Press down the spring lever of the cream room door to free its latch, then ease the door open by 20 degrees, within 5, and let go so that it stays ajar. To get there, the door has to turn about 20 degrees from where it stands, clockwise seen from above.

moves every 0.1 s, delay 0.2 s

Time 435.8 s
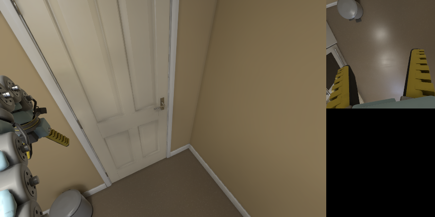C537 R390608326500600500588500547092e423551280

hold
B502500498
B508500492
B516500484
B524500475
B532501468
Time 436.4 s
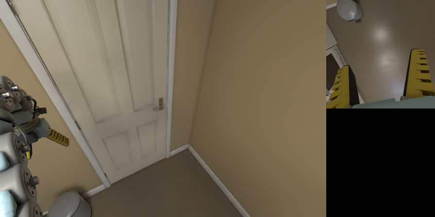C538 R390608326500600500588500547092e423551280

B539502461
B545503455
B550505449
B554508443
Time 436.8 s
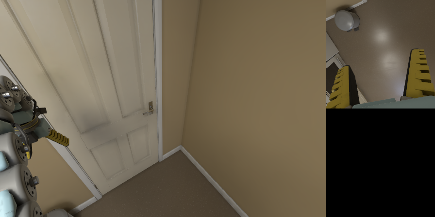C537 R390608326500600500588500547092e422551276

B558511439
B560514436
B560517433
B559520431
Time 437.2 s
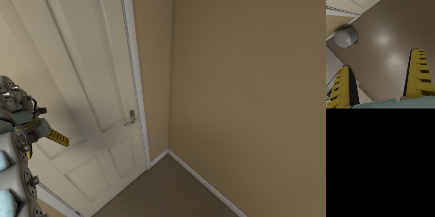C537 R390608326500600500588500547092e423551280

B557523430
B554526431
B550527432
B546527434
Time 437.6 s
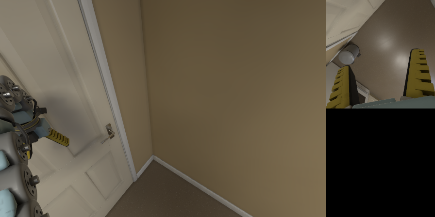C537 R390608326500600500588500547092e423551276

B541528437
B535527441
B530525446
B525523451
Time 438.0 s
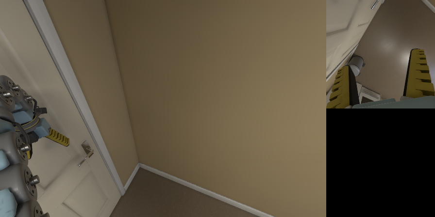C537 R390608326500600500588500547092e423551277

B520520457
B515517464
B511514471
B509510479
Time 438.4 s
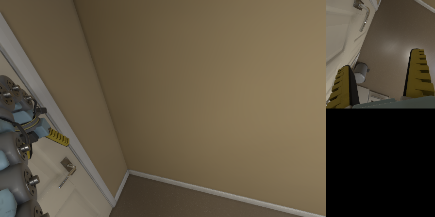C537 R390608326500600500588500547092e423551279

B506506487
B502503494
hold
hold
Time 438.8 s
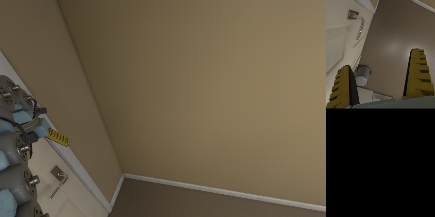C537 R390608326500600500588500547092e423551280

hold
hold
R500504500e500504500
R500512500e500512500
R500520500e500520500
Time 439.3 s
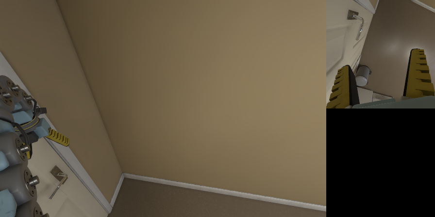C537 R390608326500600500588500547092e423551280

R500524500e499525500
R500523500e499523499
R500520500e500519499
R501519500e500520500
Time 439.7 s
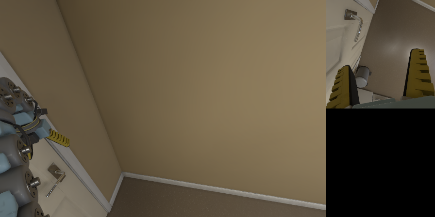C537 R389610326500600500588500547092e422553280

R501517500e501518500
R500511500e501510501
hold
hold
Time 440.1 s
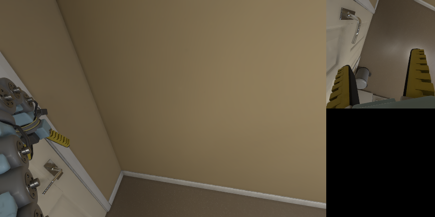C537 R390609326500600500588500547092e422552280

hold
hold
hold
R496511500497500503495
R491524500494501506490
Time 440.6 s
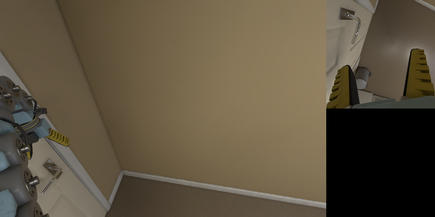C537 R390608326500600500588500547092e423552280

R489534500491502509500e510521521
R486541500488503511495e514527527
R486544500487503514500
R485544500488503517494
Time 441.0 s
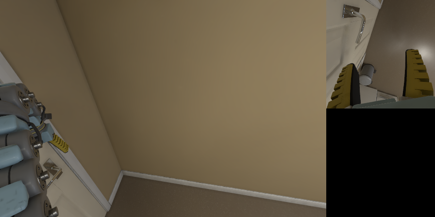C537 R386617325492599491588511545082e425556286

R485544498489504518500e516544514
R485541499490505519494e517542511
R486540499492506521500e518537505
R485540498493508523495e518543499
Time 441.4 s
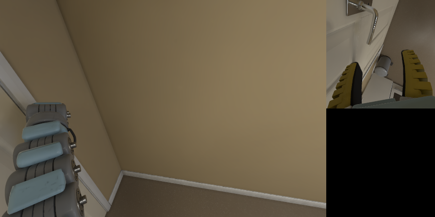C537 R379637325470592474585538537073e432571296

R484538496495509523500e516544493
R485534498497510523500e514537489
R484529496498512523500
R484524497499513523500
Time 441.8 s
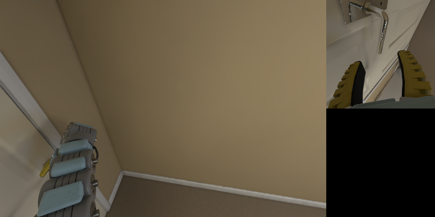C537 R371656323437571469568570521063e441592296

R484521497500514523500
R484517498501514522500
R484513498501514521500
R484510499500515521500
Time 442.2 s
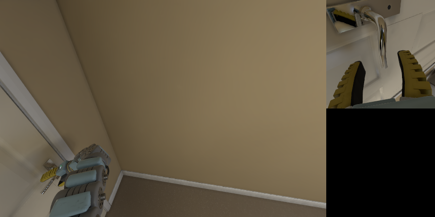C537 R365665322414547480546588510063e444603293

R483506499500516520500
R482504500500516519500
R485502501500514516500e486532476
R490500502499511511460e488523480
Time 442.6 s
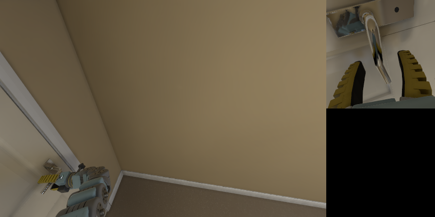C537 R357669320402518500518598503063e442618285

R494500501499507506460
R498500501500503503460
R500501500500501501460
R501500500500501500467
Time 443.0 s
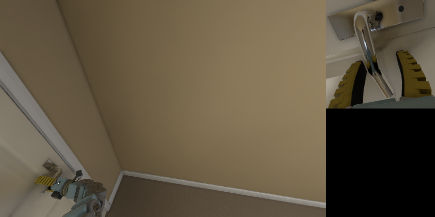C537 R352669321401501515501600500052e437628277

R500499500
hold
hold
hold
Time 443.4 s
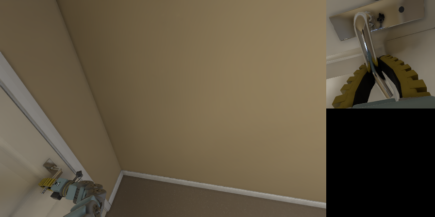C537 R352669321401500516500600500000e437628277

R500505500507500499500
R500510501515500497500
R501514501518500497500
R503517502518500497500
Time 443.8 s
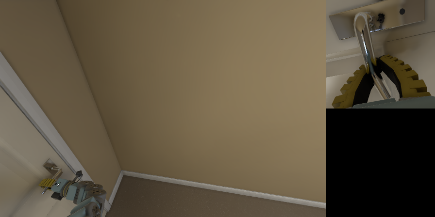C537 R351671321401500516502599511000e437632275

R504517503519500497500
R504516504519501496500
R504516505519501497500
R505517505519500497500
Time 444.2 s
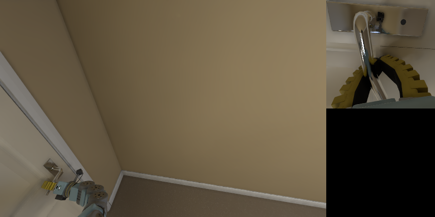C537 R351676322401500516506593535000e440641273

R507517506519500497500
R507516507519500497500
R508515507517500497500
R507511506513500498500
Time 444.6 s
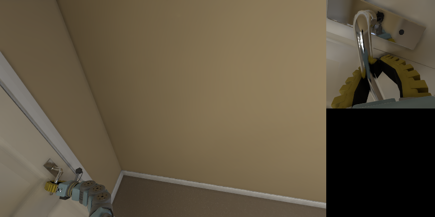C537 R351680325401500516510579560000e446653273

R508508504508500499500
R509505501
R513505500
R516505499
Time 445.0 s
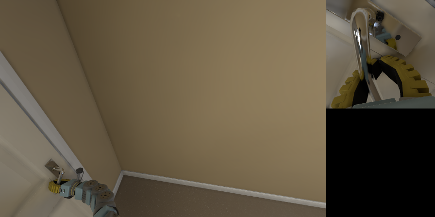C537 R352683326401501516512569572000e449657276

R520505499
R523504497500501501500
R525501494494501502500e528515491
R526498490487500503500e532511490
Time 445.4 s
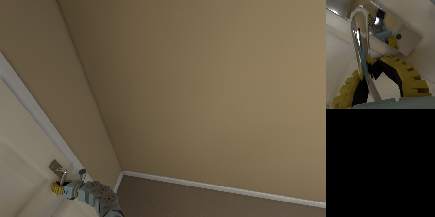C537 R358683325401501517513569572000e456662273

R526494488484500504500
R527493488483500505500
R528492487482500505500
R529491487482500504500e537510495
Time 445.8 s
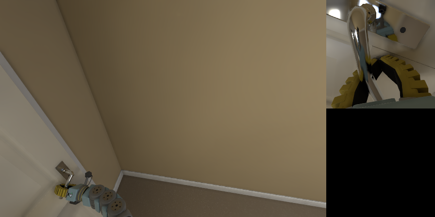C538 R367679319402501518511582556000e470667269

R529491486482500505500e536509494
R528490487482500505500e534507493
R527493487485499504500e530506493
R525495489490500503500e527506492
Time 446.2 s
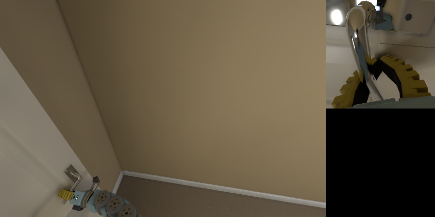C537 R379675312402501519507595531000e487669267

R524499490494500503500e525506491
R522499490496500502500e523504492
R520500490497500502500
R518500491498500502500
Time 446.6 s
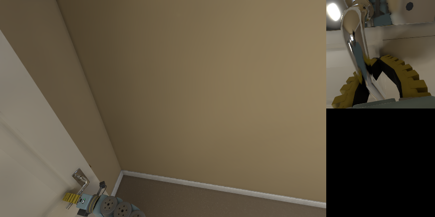C537 R389672306402501519504598517000e500670264

R515499493498500502500
R513498495497500501500
R511499495497500501500
R509500496498500501500
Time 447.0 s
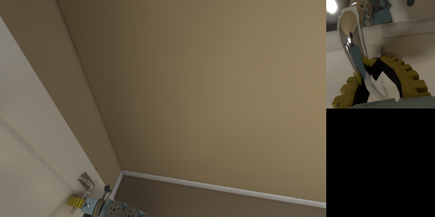C537 R396671302402500519503599513000e509670261

R507500497498500501500
R506499498497500502500
R504498498497500502500
R503497499497500501500
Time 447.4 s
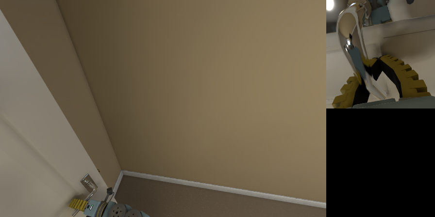C537 R400671300402501519502600509000e513670260

hold
R500499499
hold
hold
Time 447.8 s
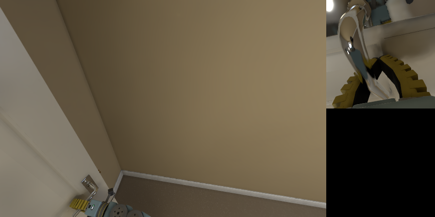C537 R401670300402500519501600505000e515669260

R500500500500500500540
R500500500500500500540
R500500500500500500540
R500500500500500500530
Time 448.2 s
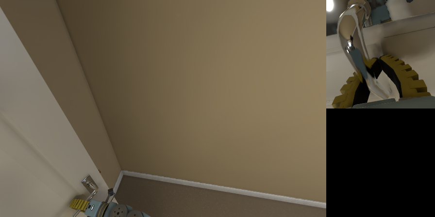C537 R401670300402500519501600505007e515670260

hold
hold
R500500500500500500540
R507500499500500500540
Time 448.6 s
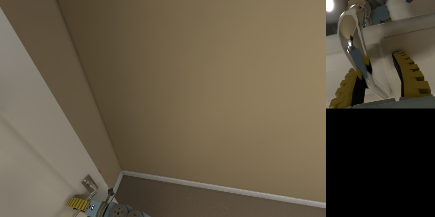C537 R401670300402500519501600505047e515670260

R516500496500500500534
R528501494e522506485
R538501493e530506479
R546502492e536503477
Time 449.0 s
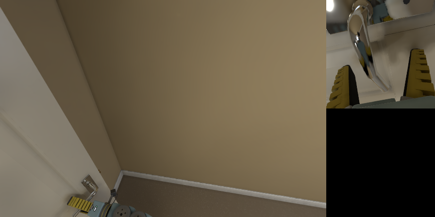C537 R406670298402500519501600506092e518669258

R548501491e537501475
R544500492e532501477
R538500494e524503478
R524500495
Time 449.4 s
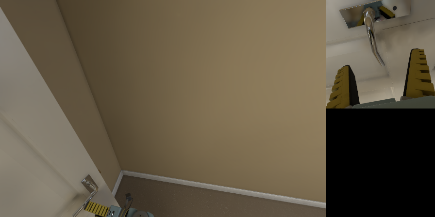C537 R426670295402501520502600505092e533670249

hold
hold
R500500501
hold
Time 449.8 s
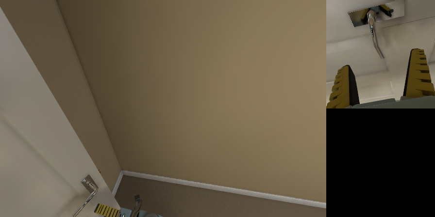C537 R434670293402500520501600505092e540670242

hold
hold
hold
hold
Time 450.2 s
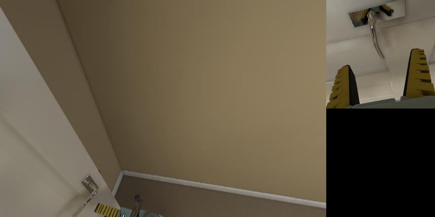C537 R434670293402500519501600506092e540671242

hold
hold
hold
hold
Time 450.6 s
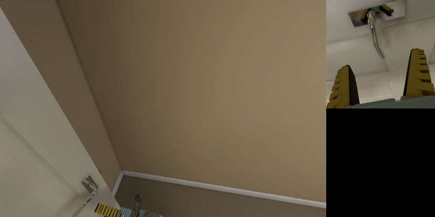C537 R434670293402500519501600506092e540671242

done
